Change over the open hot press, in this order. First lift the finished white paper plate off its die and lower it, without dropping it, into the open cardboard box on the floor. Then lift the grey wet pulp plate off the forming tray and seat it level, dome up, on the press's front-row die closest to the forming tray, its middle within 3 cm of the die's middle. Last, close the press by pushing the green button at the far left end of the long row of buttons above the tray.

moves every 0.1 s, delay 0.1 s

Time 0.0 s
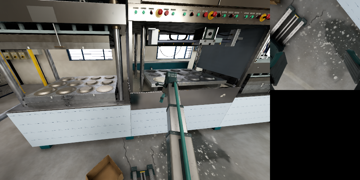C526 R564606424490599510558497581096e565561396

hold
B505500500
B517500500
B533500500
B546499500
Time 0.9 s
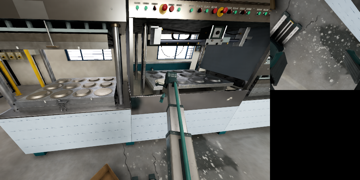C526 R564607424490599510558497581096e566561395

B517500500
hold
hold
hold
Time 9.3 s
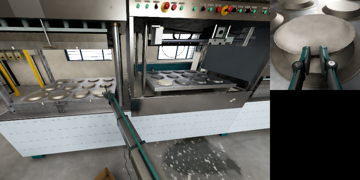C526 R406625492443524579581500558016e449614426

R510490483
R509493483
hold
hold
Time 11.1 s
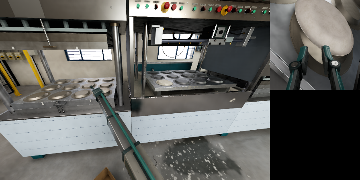C526 R394622479474551582553437556024e420597412

R475505501513508465500
R474506504515509466500
R474508506516510468500
R476508506516510472500
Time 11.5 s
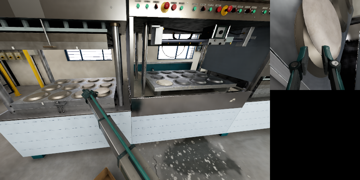C526 R386624479500544590529414542024e399603410

R479507506515509476500
R485507506512507482500
R490508507508505488500
R496508509
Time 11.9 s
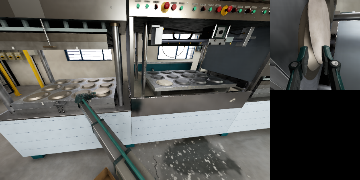C526 R380626481518528594509404526024e386613410

R499508510502501497500
R501505512
R503503513
R503501514
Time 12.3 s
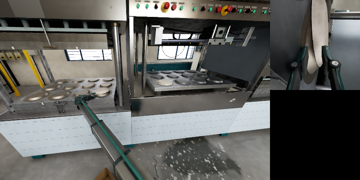C526 R379628485521524595505403524024e385616413

R504500514
R503498514
R503496513500500500476
R502496509
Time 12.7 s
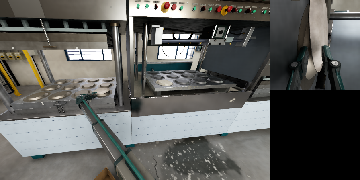C526 R380628489521524595505403524024e386616418

hold
hold
hold
hold
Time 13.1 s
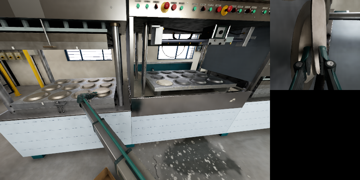C526 R380627491521524595505403524003e386615419

hold
hold
hold
hold
